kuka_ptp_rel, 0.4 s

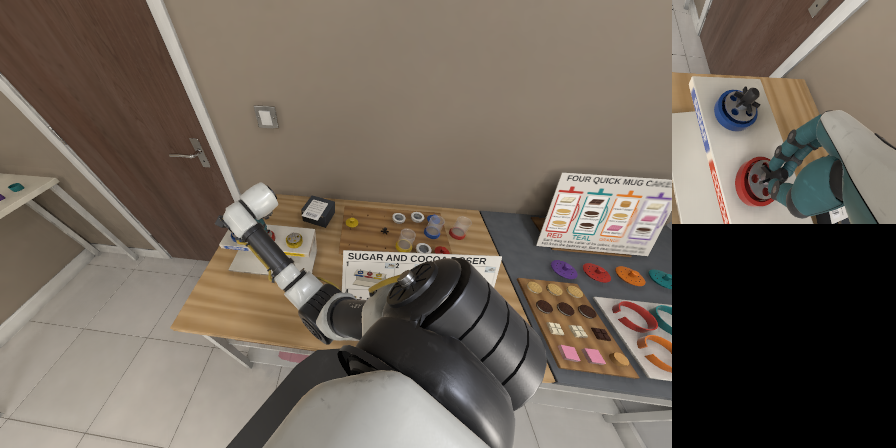R joints 27 2 91 -10 -84 11, 561 -282 194, -3 -7 -100, 97 -26 -2, 7, tips 15 35 124, 24 56 125, 6 58 125, -10 43 56, -22 41 51. Torso joints 455. Base. Head -49 47. Camera 45 -64 757, 45 -51 -73, -75 -66 0

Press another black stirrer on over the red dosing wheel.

PTP_REL {A1 -0.29, A2 -0.08, A3 -0.18, A4 0.08, A5 -0.06, A6 0.04}
GRIP(15.5)
SET_thumb({thumb_x -1.7, thumb_y -18.1, thumb_z 4.3})
SET_index({index_x 1.0, index_y 10.9, index_z 2.5})
SET_middle({middle_x 0.2, middle_y 11.5, middle_z 2.8})
